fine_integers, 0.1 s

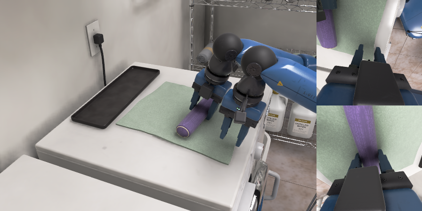R 468 -301 31, 20 -22 -95, 65 -70 30, 48. L 446 -144 41, 13 -14 -98, -67 72 -19, 34. Base. Camera 773 442 560, -19 -82 -54, -97 25 -5
46829,-30120,3098,26587,10352,1556,4817,44579,-14415,4099,-11234,28438,-2742,3385,0,0,0

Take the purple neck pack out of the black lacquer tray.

46808,-30087,3084,26601,10385,1544,6416,44575,-14478,4044,-11186,28467,-2793,3385,12,6,3
